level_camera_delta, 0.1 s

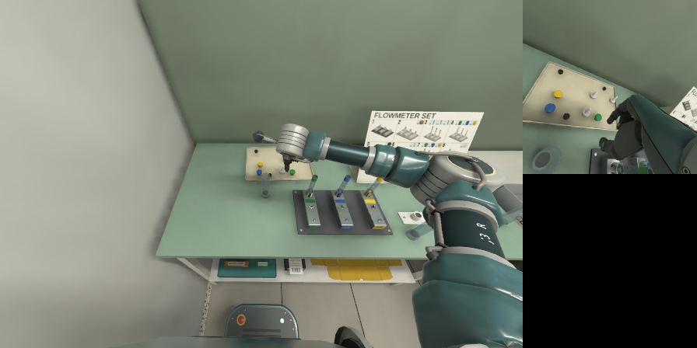R 102 481 447, 0 100 0, 38 0 93, 16, tips 15 25 124, 15 69 126, 6 44 74, -10 40 66, -21 39 60. Base. Camera 1475, 0 77 64, 100 0 0

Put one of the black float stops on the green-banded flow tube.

R475521521500538500501t500500500i500500500m500500500r500501500l500500500 B500500500
